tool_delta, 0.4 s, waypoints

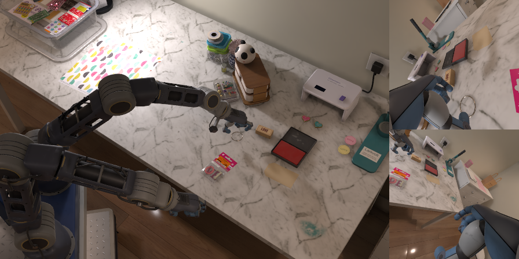R -86 1251 639, 0 100 0, 99 0 13, 43, tips 13 1 99, 13 77 100, 5 37 63, -9 34 56. L 77 1428 1049, 0 100 0, -100 0 -9, 33, tips 13 -8 93, 12 -71 93, 5 -37 63, -8 -34 56. Camera 1465, -4 80 60, 100 6 0

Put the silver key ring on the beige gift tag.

R500500500500500500500t499500501i500500500m500501500r500501500 L494505537501499501501t500501499i500500500m500501500r500500500
